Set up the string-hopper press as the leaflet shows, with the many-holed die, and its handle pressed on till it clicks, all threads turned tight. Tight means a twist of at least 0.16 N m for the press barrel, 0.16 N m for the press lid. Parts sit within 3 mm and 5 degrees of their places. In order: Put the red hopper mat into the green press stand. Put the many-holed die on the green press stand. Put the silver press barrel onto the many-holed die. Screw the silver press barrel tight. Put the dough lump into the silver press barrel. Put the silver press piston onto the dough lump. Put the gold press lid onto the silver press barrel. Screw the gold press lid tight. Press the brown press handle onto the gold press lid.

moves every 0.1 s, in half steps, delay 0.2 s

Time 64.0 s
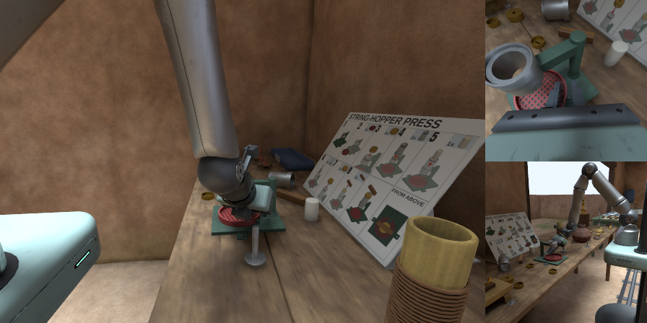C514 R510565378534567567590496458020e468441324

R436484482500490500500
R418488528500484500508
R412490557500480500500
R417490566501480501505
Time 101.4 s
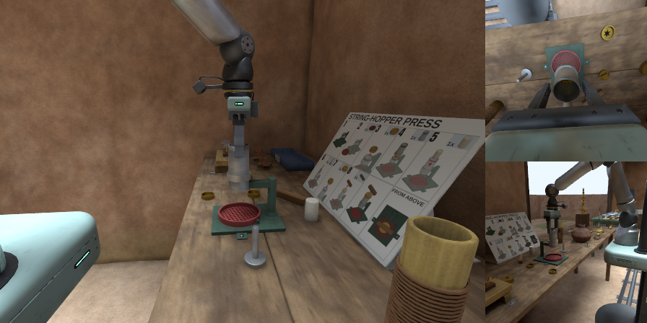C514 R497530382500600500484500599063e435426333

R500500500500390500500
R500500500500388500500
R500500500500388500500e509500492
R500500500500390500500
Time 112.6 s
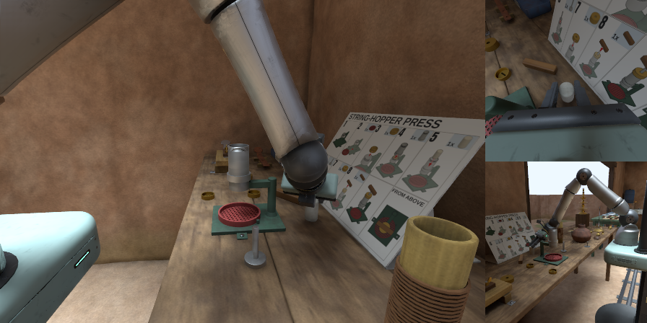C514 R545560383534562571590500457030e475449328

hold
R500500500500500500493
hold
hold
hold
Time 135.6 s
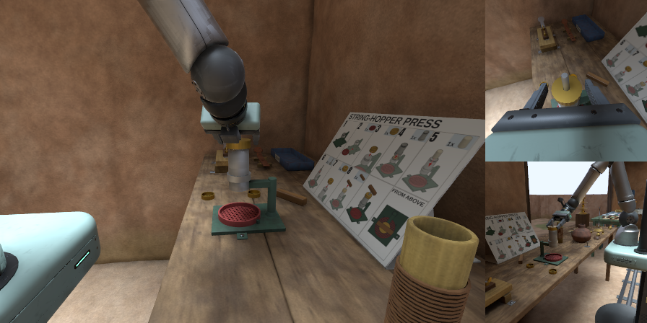C514 R497521384509556582599500489074e435421313

R495450486465442494500
R495462486469438493500
R495470488475434490500
R494476490481430490500
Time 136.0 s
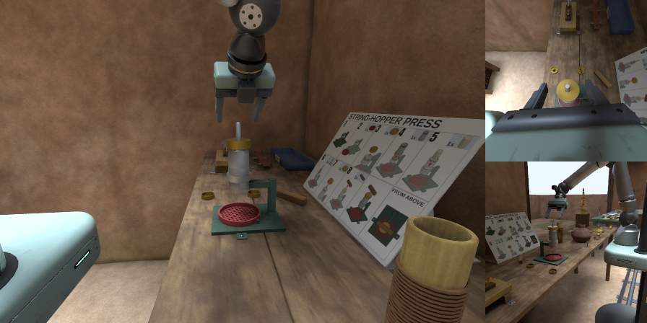C514 R496508382484576564597499525074e433420313

R495480491485428489500
R498484491487426488497
R498486491490422485500
R499490493492420485500
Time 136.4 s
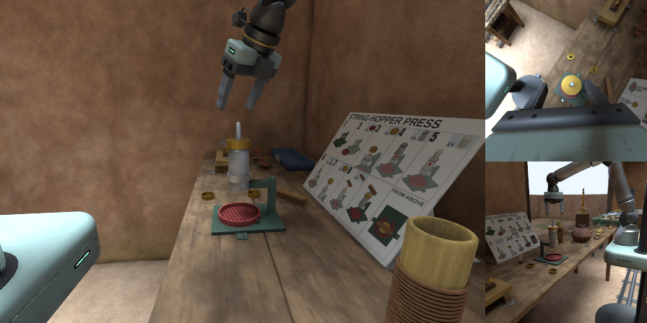C514 R495502379463587533566500575074e442424320

R500494494495420486500
R500494494498416486500
R502496496501414486500
R504498496502414487500
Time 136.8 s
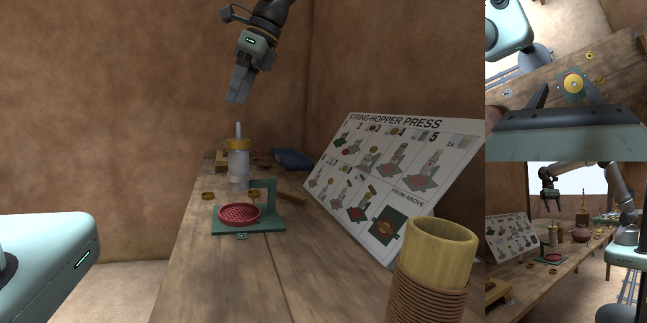C514 R495500378461592507518500598071e445427323

R504500499503412489500
R503502500505408490500
R504504502508406491500
R505506503509406492500
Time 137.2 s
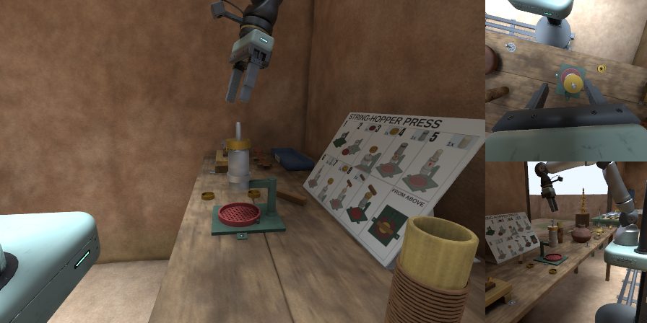C514 R496499377473595486453500588071e445427326

R505506503509404495500
R505508506510402496500
R505508506510402499500
R504510507510402502500
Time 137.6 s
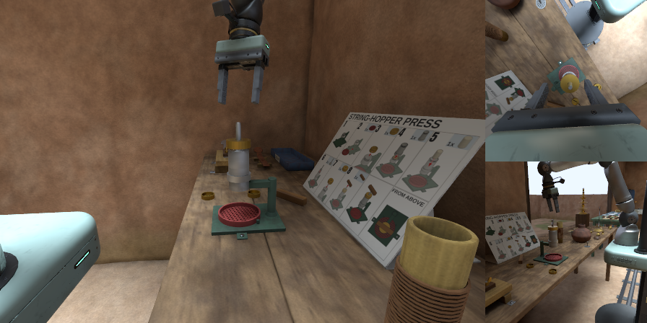C514 R497500377492598479406500535071e442426324

R502512509511400503500
R500514508511400503500
R500516508508400506500
R500520508507400507500
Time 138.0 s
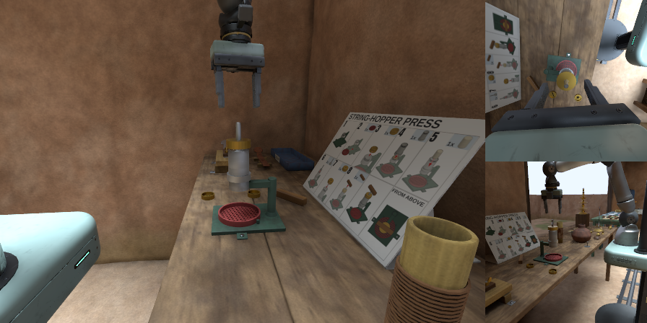C514 R498503379505599487408499461071e438423320

R500524508507398507500
R498526507504398507497
R498532507502400509500
R497540505500400508500e525510501
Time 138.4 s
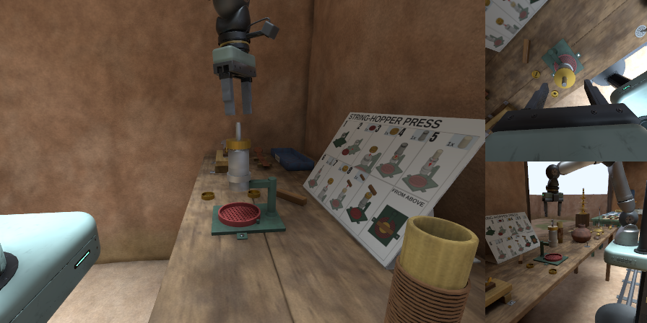C514 R498507381506600497461500408071e438423316

R497554503500400506500
R500566503498404504500
R501556501500432503500
R499534501501464501500
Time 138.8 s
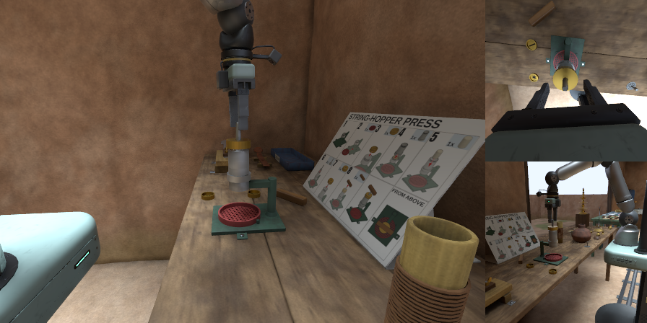C514 R497518382501600500544500410068e447426316

R499514499500486500500
hold
hold
hold
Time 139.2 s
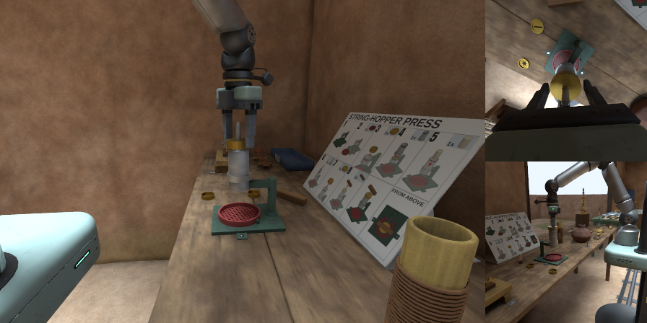C514 R497525382500600500566500424068e449427316

R500500500500500500460
R500500500500500500460
R500500500500500500460
R501500499500500500490
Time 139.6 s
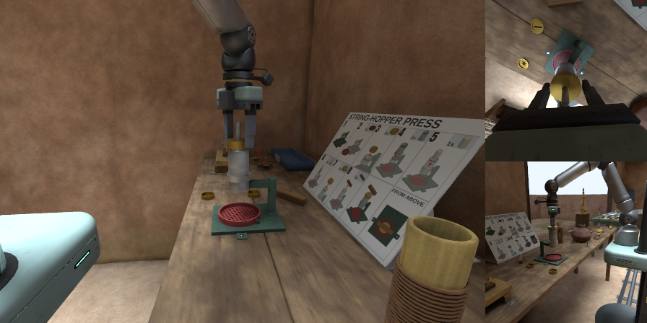C514 R497525382500600500566500425058e449427316

R501500499500518500490
R501500499500550500490
R501500499500578500500
R501500499500596500500
